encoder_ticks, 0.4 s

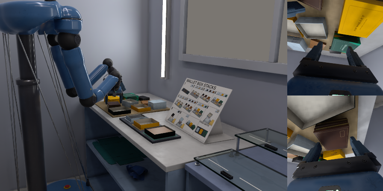R joints -38 16 99 17 -94 -38, 442 151 57, 8 43 -90, -98 17 0, 93. L joints 6 9 121 1 -101 -2, 546 258 129, 48 3 -88, -5 100 0, 78. Torso joints 637. Base. Camera -191 -1632 513, 43 88 -21, 90 -44 1
1615,2226,3170,2243,980,1619,93,2113,2152,3426,2060,894,2023,78,637,0,0,2048

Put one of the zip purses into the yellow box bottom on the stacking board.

1615,2226,3170,2243,979,1620,75,2113,2152,3426,2060,894,2023,78,637,0,0,2048
